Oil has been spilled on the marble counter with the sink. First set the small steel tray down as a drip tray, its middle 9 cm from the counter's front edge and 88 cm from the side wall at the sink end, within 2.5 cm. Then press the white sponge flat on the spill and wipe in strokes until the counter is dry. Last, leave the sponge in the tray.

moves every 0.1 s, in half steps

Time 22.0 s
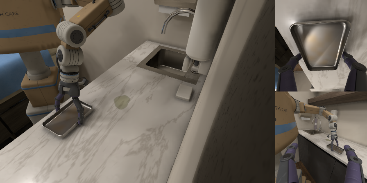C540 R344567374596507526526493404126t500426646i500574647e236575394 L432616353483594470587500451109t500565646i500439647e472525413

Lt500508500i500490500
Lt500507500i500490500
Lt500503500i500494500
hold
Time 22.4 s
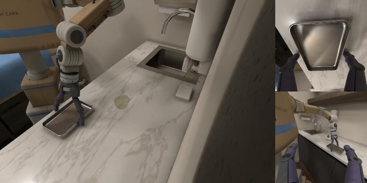C540 R344567374596507526526493404126t500426646i500574647e236575394 L432616353483594470587500451125t500572646i500430647e472525413

hold
hold
L499482503
L501460504
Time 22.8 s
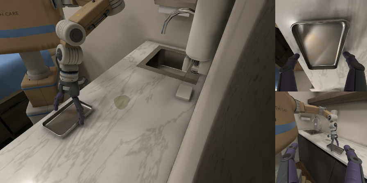C540 R344567374596507526526493404126t500426646i500574647e236575394 L432615353483594470587500451124t500571646i500430647e473525414

L516442509498494501500
L534436518497486499500
L556452527497476499500
L576478535497468499500e535490551
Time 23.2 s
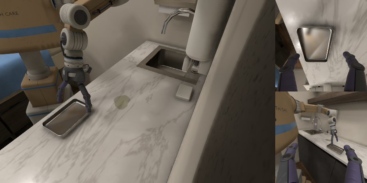C540 R344567374596507526526492404126t500426646i500574647e236575394 L441604356488593466593499463124t500571646i500430647e478519421

L585496538496464499500e538498559
L589500541495462498500
L586500539495462498500
L588498539495462498500
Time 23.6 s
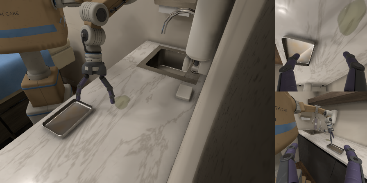C540 R344567374596507526526493404126t500426646i500574647e236575393 L458604363498592461599497487124t500571646i500430647e486520434

L585498538495462498500
L588498539495462498500
L585498538495464498500
L585498538495464498500e512508545
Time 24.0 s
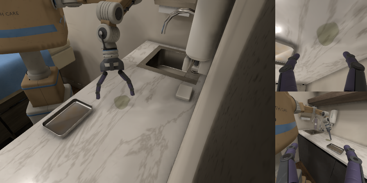C540 R345567374596507526526492404126t500426646i500574647e236575393 L479604372511590459598496518124t500571646i500430647e490523447

L586498539497462497500e508504542
L585498538495462498500e507508538
L584498538495462498500
L586498539495462498500
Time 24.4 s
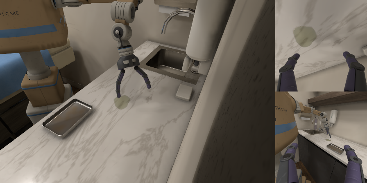C540 R345567374596507526526492404126t500426646i500574647e236574393 L498604380523589460590496544124t500571646i500430647e492524457

L585498538495464498500
L585498536495462498500
L583498536495462498500
L585498538497462497500
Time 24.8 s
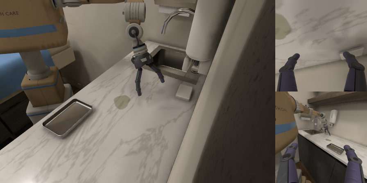C540 R345567374596507526526493404126t500426646i500574647e236575393 L517604387534587465574498567124t500571646i500430647e493527463

L585498538497462497500
L585498538494462496500
L583496536494464496500
L578496534495466498500
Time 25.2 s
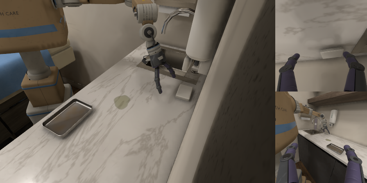C540 R345567374596507526526492404126t500426646i500574647e236575393 L536605395544586473553499585124t500571646i500430647e493528465

L563496527497472497500e498494484
L543496519497480497500
L523494511499488498500
L506496504499496498500
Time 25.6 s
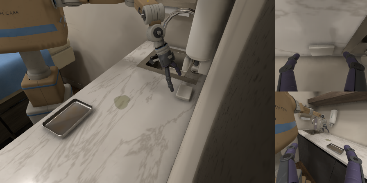C540 R345567374596507526526492404126t500426646i500574647e236574394 L545605398547585478542500591124t500571646i500430647e493527462

hold
L496496501
hold
hold
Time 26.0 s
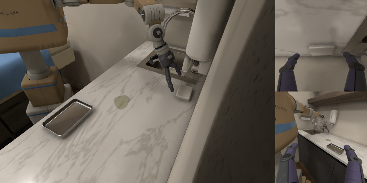C540 R345567374596507526526492404126t500426646i500574647e236574394 L545605398548585477542500591124t500571646i500430647e493527463

L496496501
L494496502
hold
hold
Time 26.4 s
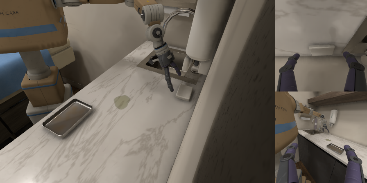C540 R345567374596507526526492404126t500426646i500574647e236574394 L544605398548585477542500591124t500571646i500430647e493527463

L511502496t500497500i500502500
L526510489t500493502i500509503
L537520485t500498500i500502500
L545526482500502500500t500491502i500513503
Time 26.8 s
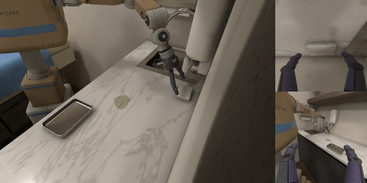C540 R345567374596507526526493404126t500426646i500574647e236574394 L551608396548585477542500591114t500566647i500435648e492528457

L535530485t500502499i500497499
L522530490t500493501i500510501
L511526496t500505498i500493497
L504520499i500495498
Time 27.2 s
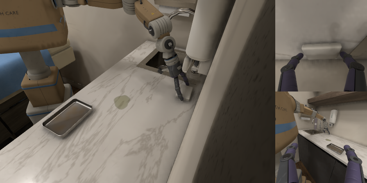C540 R345567374596507526526493404126t500426646i500574647e236574394 L556615393547585477543500590109t500564647i500438648e491532449

L500510500
hold
Lt500501500
hold
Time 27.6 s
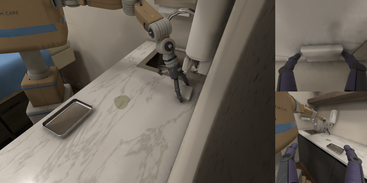C540 R345567374596507526526493404126t500426646i500574647e236574394 L556616393548585477543500590118t500568646i500433647e491533448

Lt500493501i500509500
Lt500490502i500516501
Lt500491501i500516500
Lt500492500i500512499
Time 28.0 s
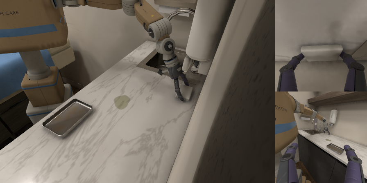C540 R345567374596507526526493404126t500426646i500574647e236574394 L556616393548585477543500590095t500559647i500447647e491533448

Lt500494500
Lt500493500
Lt500492499
Lt500492499
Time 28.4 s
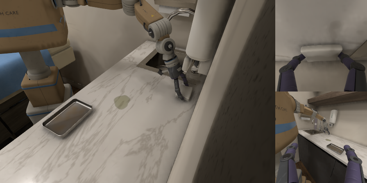C540 R345567374596507526526492404126t500426646i500574647e236574394 L556616393548585477543500590086t500553646i500450646e491533448

hold
hold
hold
hold
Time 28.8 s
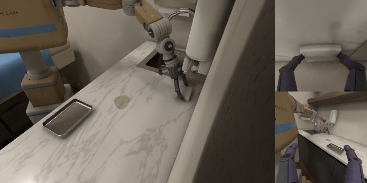C540 R345567374596507526526492404126t500426646i500574647e236574394 L556616393548585477543500590084t500550646i500450646e491533448

L487478507
L472462510
L449454505501500502500
L426460494504502505500
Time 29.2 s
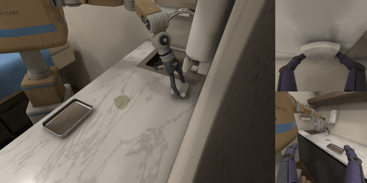C540 R345567374596507526526492404126t500426646i500574647e236574394 L548610394547585477543501590083t500550646i500450646e492529455

L408476480505502509500
L398492468506502511500
L393498462506504511500
L390500460506504511500
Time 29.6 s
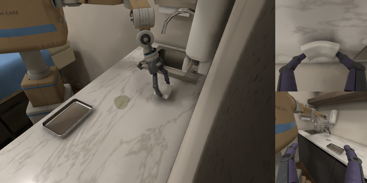C540 R345567374596507526526493404126t500426646i500574647e236574394 L527608387541589479546500589083t500550646i500450646e492527453

L389500463507504513500
L389498463507504513500e486488441
L392500464507502513500e482486438
L401500465506502511500e480490437
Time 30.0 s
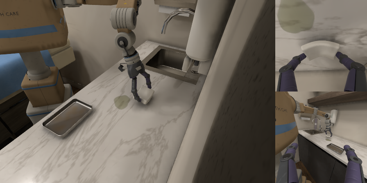C540 R345567374596507526526493404126t500426646i500574647e236575393 L505608379533592482547500588083t500550646i500450646e489525443

L423500474505502509500e482494449
L445500483e486494467
L470498494501502504500e493500479
Le497502491
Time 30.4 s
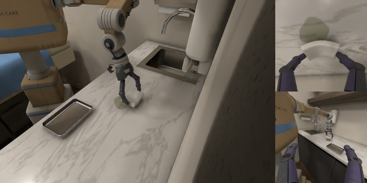C540 R344567374596507526526492404126t500426646i500574647e236574394 L495609376530594483549500587083t500550646i500450646e487524435

hold
hold
hold
hold
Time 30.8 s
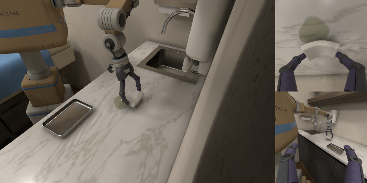C540 R345567374596507526526493404126t500426646i500574647e236575394 L495609376530594483549500587083t500550646i500450646e487524435

hold
hold
hold
L501510502
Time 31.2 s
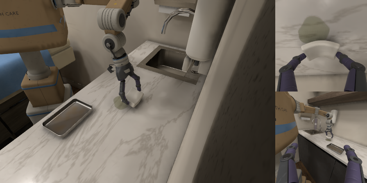C540 R344567374596507526526493404126t500426646i500574647e236575394 L495609376530594483549500587083t500550646i500450646e487524435

L501522502
L499530503
L495528504
L484520510
